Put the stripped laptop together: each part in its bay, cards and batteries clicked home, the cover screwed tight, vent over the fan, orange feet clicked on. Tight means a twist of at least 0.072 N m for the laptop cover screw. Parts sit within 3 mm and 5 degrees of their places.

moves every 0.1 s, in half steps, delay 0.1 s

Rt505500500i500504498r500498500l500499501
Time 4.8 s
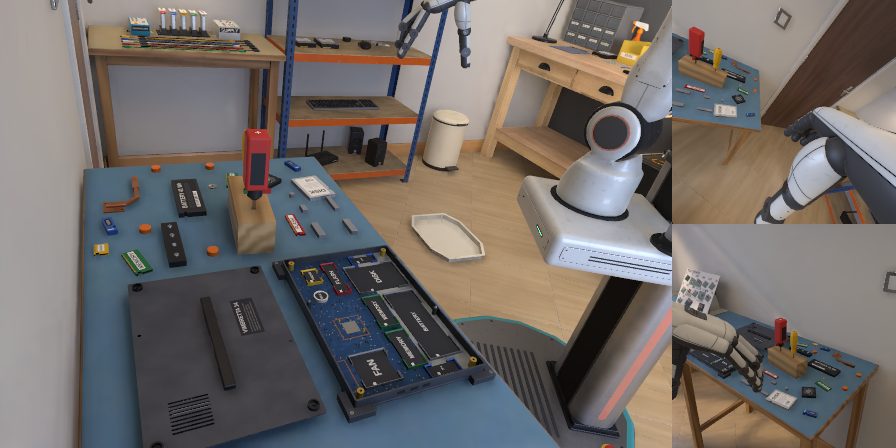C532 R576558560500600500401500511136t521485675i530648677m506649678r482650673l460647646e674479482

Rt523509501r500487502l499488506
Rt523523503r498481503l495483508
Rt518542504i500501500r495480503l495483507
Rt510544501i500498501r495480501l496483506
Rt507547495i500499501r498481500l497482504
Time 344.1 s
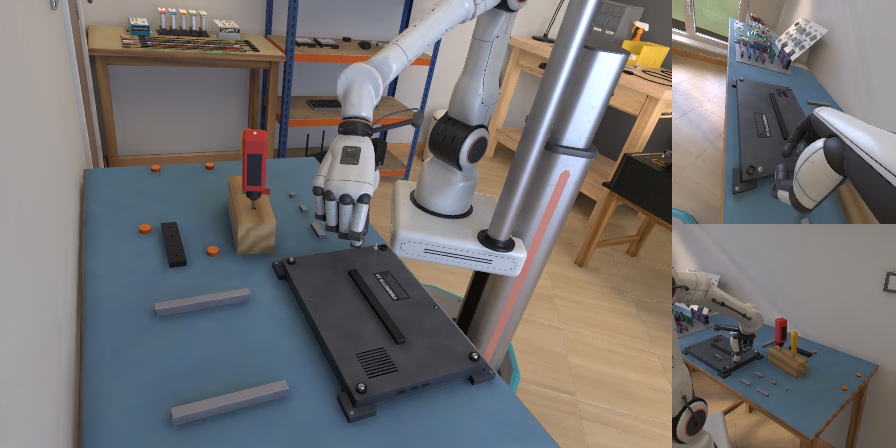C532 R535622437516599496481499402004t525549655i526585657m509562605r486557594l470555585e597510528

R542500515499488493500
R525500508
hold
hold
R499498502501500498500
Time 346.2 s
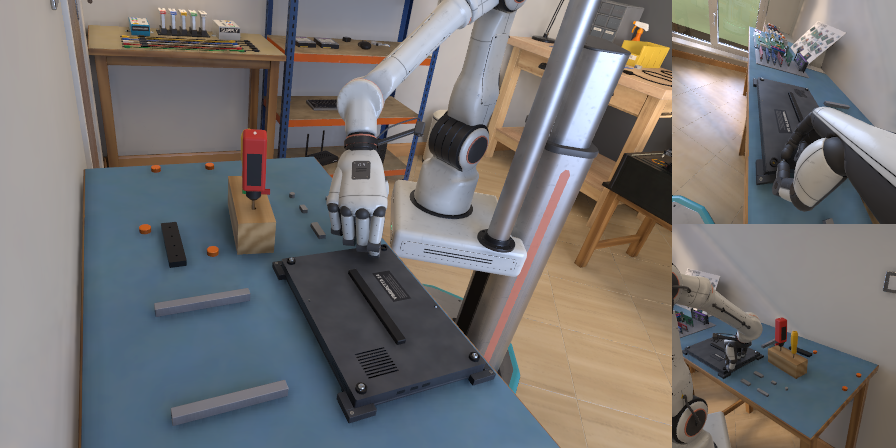C532 R542629440521598497489500401000t524552655i526580657m509562605r486557594l470555585e596510527

Rt500499500i500497499
Rt500504499i500498498m500500499r500500498l500500499
Rt500507498i500497498m500500495r500500496l501500496
Ri501496498r500500496
Rm500500495r500500496l501501496
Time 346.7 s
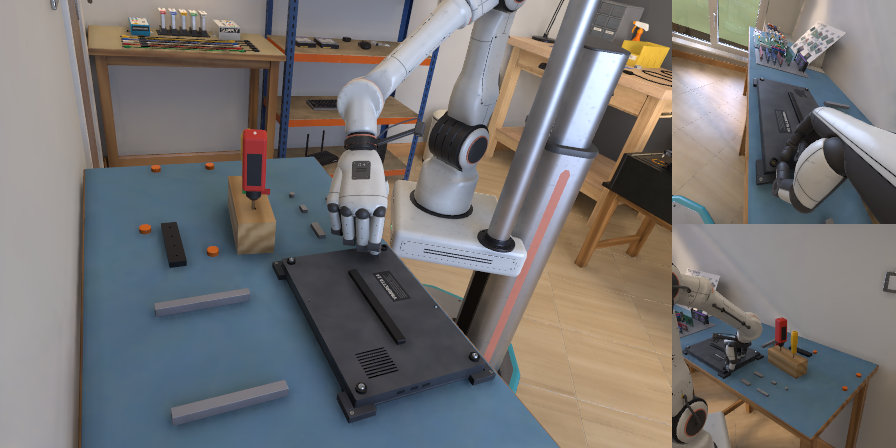C532 R542629440521598497489500401000t524552654i527575656m509562604r486557592l470555584e596510527

Rt501503499i501498499m500500496r500500496l501501496
Ri500498499m500500496r500500496
Rm500500496r500501496l500501497
Ri500497499m500500496r500501496l500501497
hold
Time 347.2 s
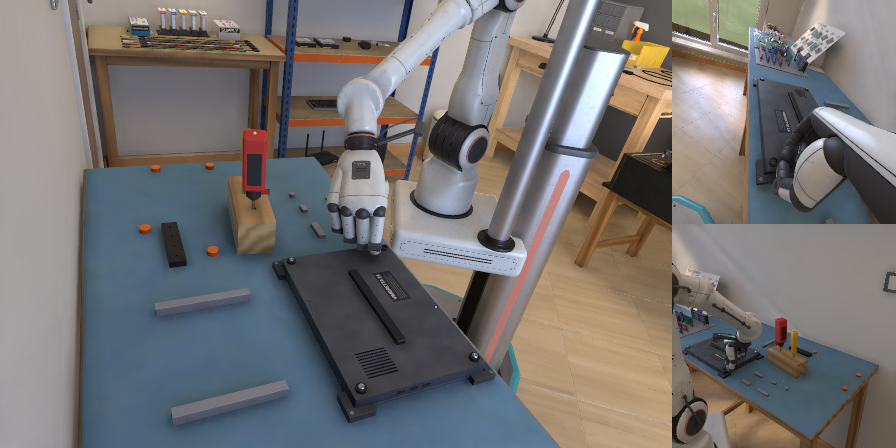C532 R542629440521598497489500401000t524552654i527575656m509562596r486557586l470557578e596510527

Rm500501498r500502498l500501498
Rt500504499r499502498
Rm500501499
hold
R500498500i501496498m500500498r500501499l501500499
R500496500m500500498r500501498
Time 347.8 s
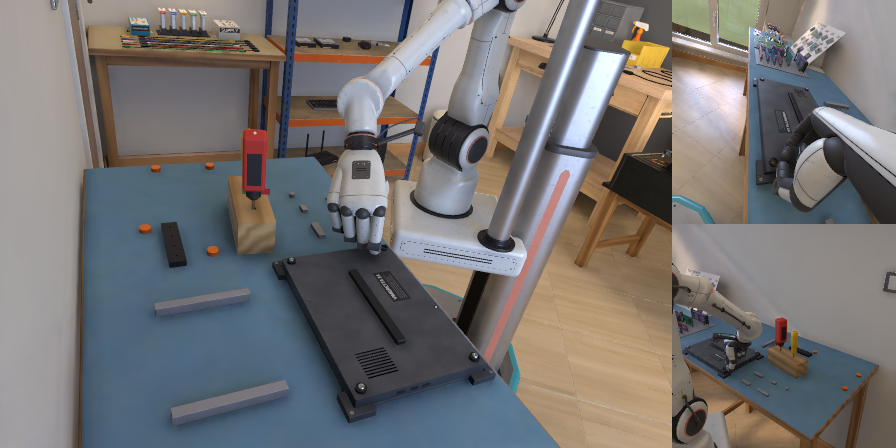C532 R542629440521598497489500401000t524552655i526575657m509563593r485559582l469558575e596510527

R501492503t501505498i501495498
R501486503m500501499l500501499
R504478500501508494500
R512468495502520479500
R515464492503532468500m500500499r500501499
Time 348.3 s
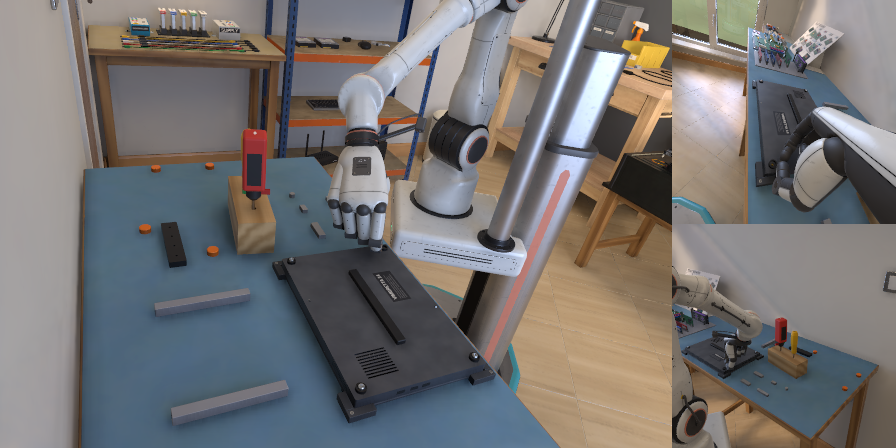C532 R542626440523597497486500401000t524552655i527575657m509564590r486560581l469559573e597510528

R516470490505538464500l500500499
R519476489504540462500
R517478489504540462500r500501499
R513478489505542460500
R511480488505540460500
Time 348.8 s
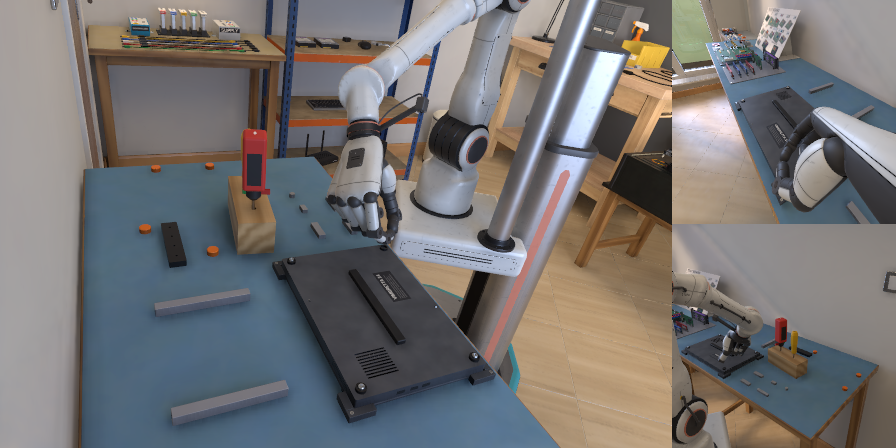C532 R548618436551585487456513411000t524552655i527575657m509564590r486561580l468559572e599510529

R508482488505538460500
R508480488507540461500
R505480487507540461500
R503480486508540459500
R499484488508538459500
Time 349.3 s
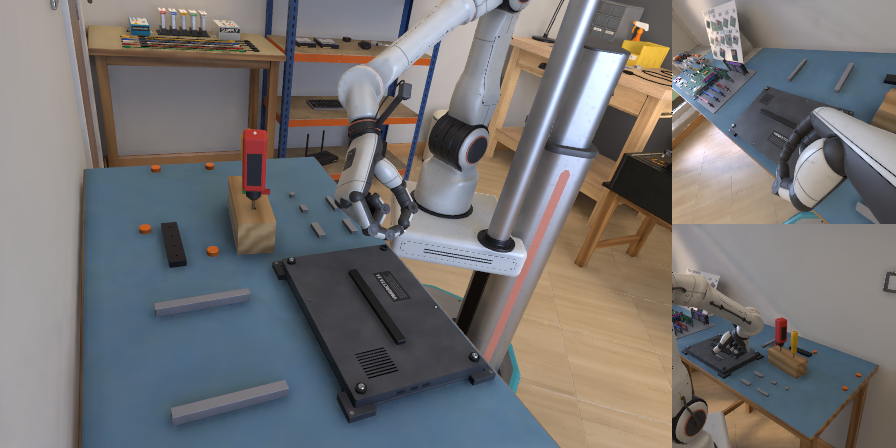C532 R552612431571563468436539434000t524552655i527575657m509564589r486562580l468559572e599510529

R499484488508538459500
R497484489508538459500
R495484488508538459500
R492488489508538459500
R491490491508536459500
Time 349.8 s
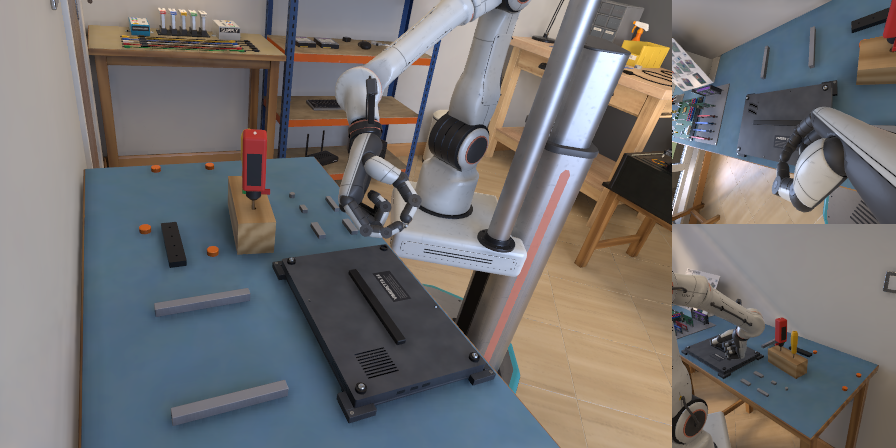C532 R551606426574537444437568462000t524552655i527575657m509564589r486562580l468559572e599510529

R490490493508536459500
R489492495510536458500
R488494496510536458500
R487496495510536458500
R487496495509536457500
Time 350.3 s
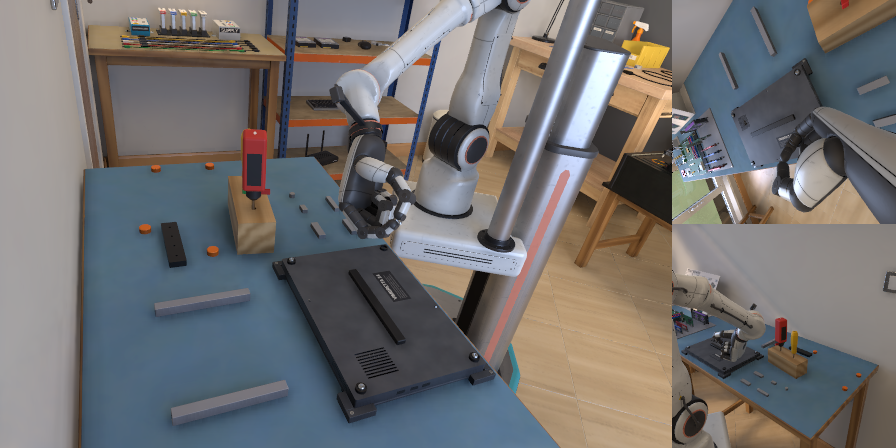C532 R547603422561515422460591487000t524552655i527575657m509564589r486562580l468559572e598510529

R487498498509534457500
R487502500511534456500
R487504500511532456500
R487504500511534456500
R487506503511534456500
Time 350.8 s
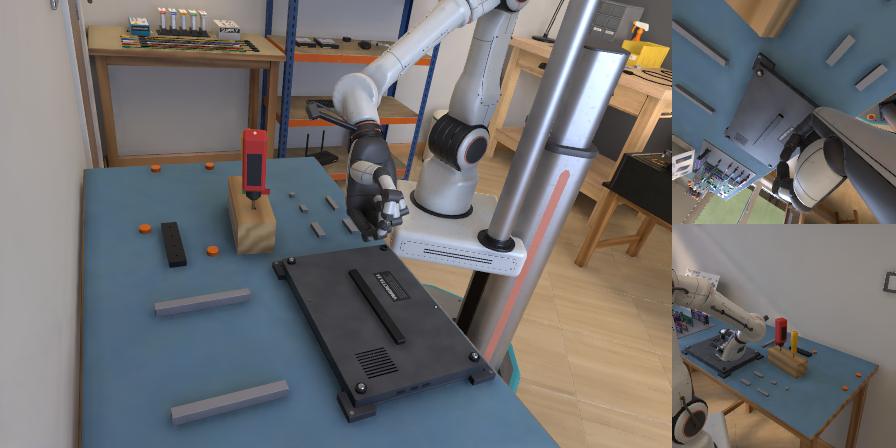C532 R542603420535504407499600503000t524552655i527575657m509564589r486562580l468559572e598510528

R489508503511532456500
R490510506511532456500
R490510506511532456500
R492512507512532455500
R494514508510530454500
